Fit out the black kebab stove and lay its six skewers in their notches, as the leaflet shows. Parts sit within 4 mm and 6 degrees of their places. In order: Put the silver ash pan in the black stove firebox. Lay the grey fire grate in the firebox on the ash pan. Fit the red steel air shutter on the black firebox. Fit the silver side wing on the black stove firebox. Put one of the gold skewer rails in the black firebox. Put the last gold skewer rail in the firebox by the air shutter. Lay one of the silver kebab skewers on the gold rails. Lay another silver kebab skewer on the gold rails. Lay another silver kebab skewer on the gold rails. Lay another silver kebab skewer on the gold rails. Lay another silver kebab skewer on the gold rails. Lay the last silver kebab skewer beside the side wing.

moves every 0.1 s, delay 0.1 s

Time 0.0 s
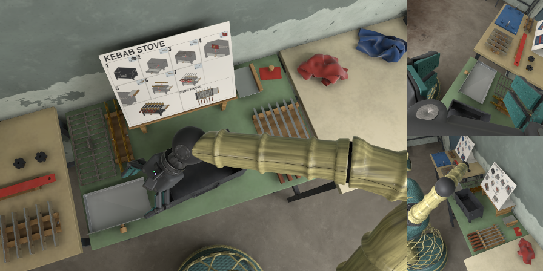C573 R455709274439568459445501583112e600630268

hold
B496500499
B485500497
B472500495
B459500492
B450501490
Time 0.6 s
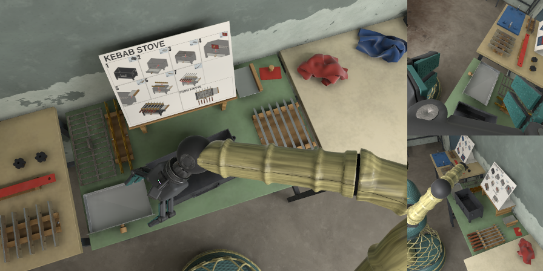C573 R458709267439568460446501584112e603630261

B444501488
B441501489
B442500490
B448500491
B457500491
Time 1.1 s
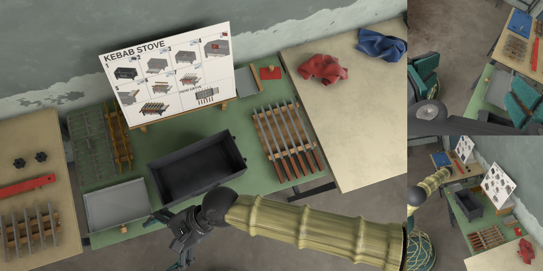C573 R471708239437568462449501586112e615630229

B469500493
B484500496
hold
hold
hold
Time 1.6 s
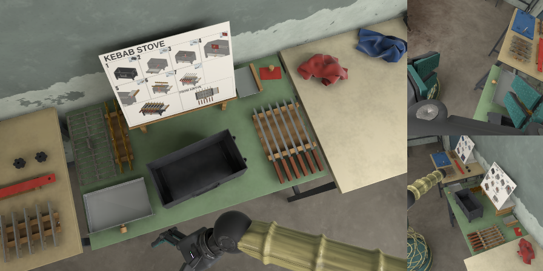C573 R476709230437568464451501587112e621630214

hold
hold
hold
R496504502500502503460 B500500500
R492507502500505507460
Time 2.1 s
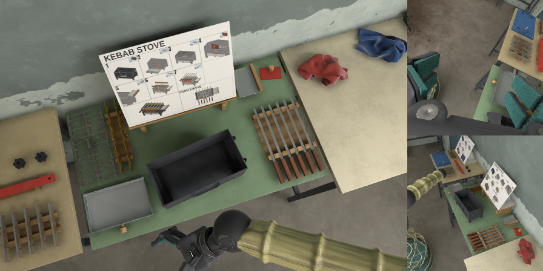C573 R476709230436568464451500587112e621630214

R489511504499508511460
R487514507498511513460
R486516509498513513468
R485515507497514513500
R484516507497514512500
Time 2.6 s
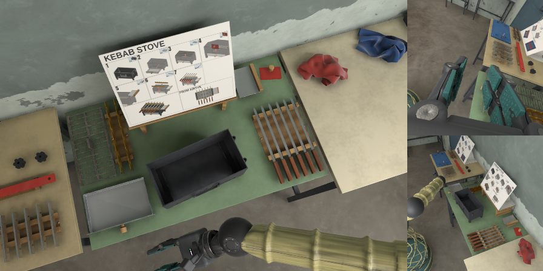C573 R468716233416550477471494596039e627645227

R485517508497515511500
R485517508496516510500
R485516507495516509500
R485515507495517508500
R485516507495517507500
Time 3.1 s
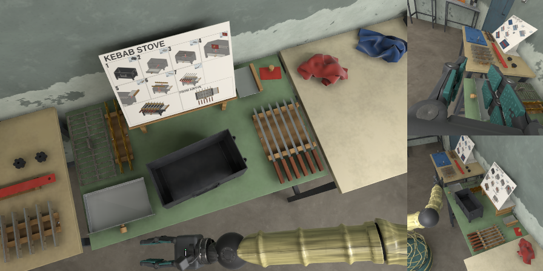C573 R460724237406534498497499600039e628662241

R484516507494517506500e483535526
R484516507493518504500e477526522
R484515507493518502500e472518518
R485516507493517501500e468511514
R485516507493517500500
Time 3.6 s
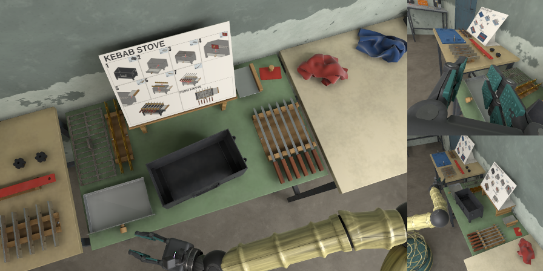C573 R452732241407529524529512595039e618678254

R484516507492517499500
R484515507491517497500
R484515507491517496500
R484514507491516494500
R484515507490515493500
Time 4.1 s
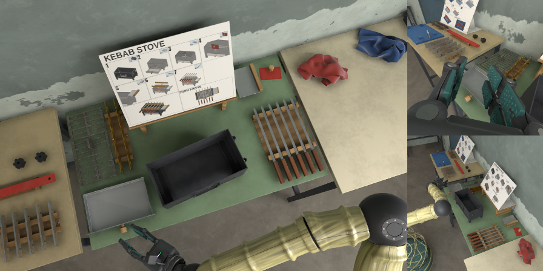C573 R443741245420539546557524579039e598677258

R484515507490514492500
R484515507489513491500
R485515507489512491500
R485515506489512490500
R486515506489511489500
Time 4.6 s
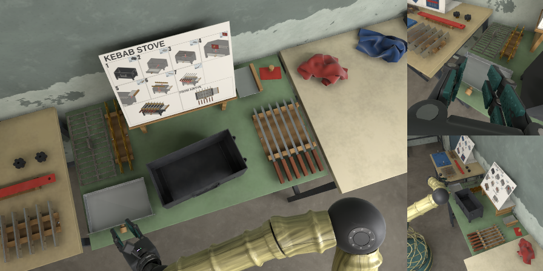C573 R434751250443563553579527554039e573669254

R485516505489509489500
R486518506488508488500
R488519506488507488500
R488520505488506488500
R489521504488505487500
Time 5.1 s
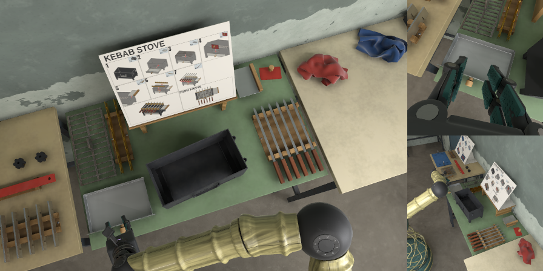C573 R427760253464582544590519538039e560669252

R490524504487504487500
R491526504487504487500
R492527504488503487500
R493528504490501489500
R496526504494500493500
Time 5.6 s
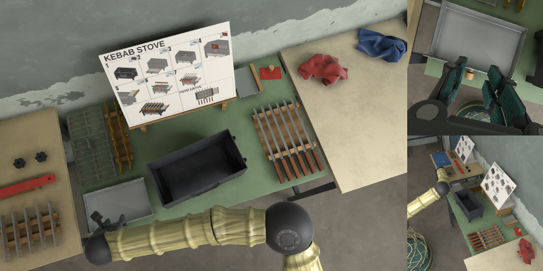C573 R422776255491597523596502529039e542684254

R498521503497500497500
R500511501
hold
hold
hold
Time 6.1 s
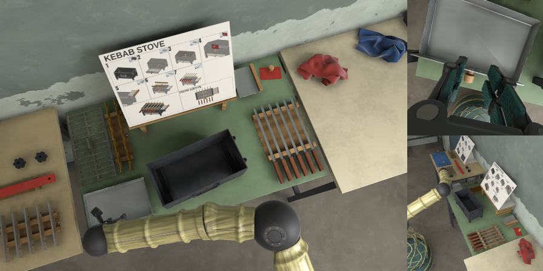C573 R421781256493598520596500529039e540688255

R499509498
R498518495499501500500
R498522496
R499522499
R499522500
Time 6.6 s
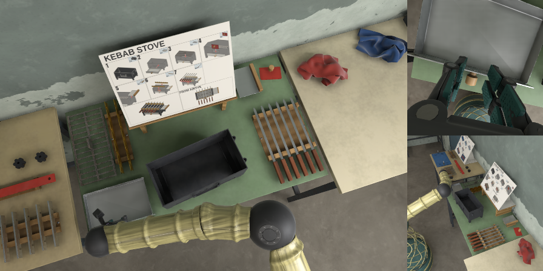C573 R421789255494598519596501528039e538691255

R499521502
R500519502
R500515501
R500508500
hold
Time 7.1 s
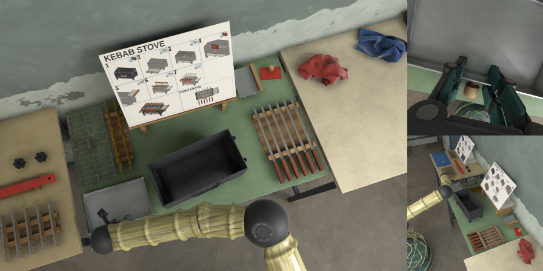C573 R420799255494598519596501528039e536697256

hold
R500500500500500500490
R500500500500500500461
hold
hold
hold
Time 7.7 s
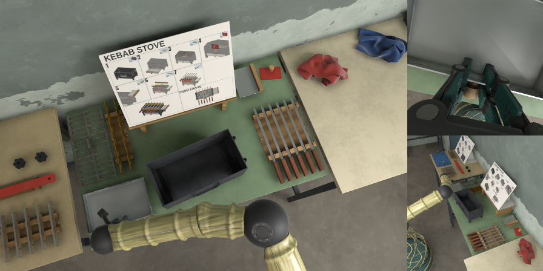C573 R420799255494598519596501528023e535698256

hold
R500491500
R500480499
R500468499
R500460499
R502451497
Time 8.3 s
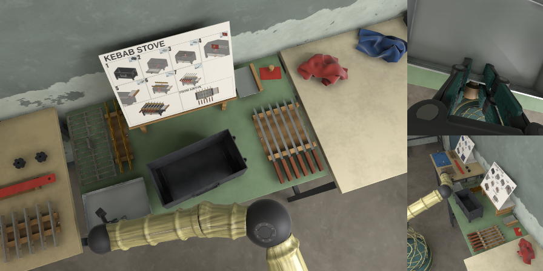C573 R420792255494598518596501528023e537694256

R504447494502499500500
R508446491503499501500
R511448487504499501500
R517451482504499501500
R522457477504498501500
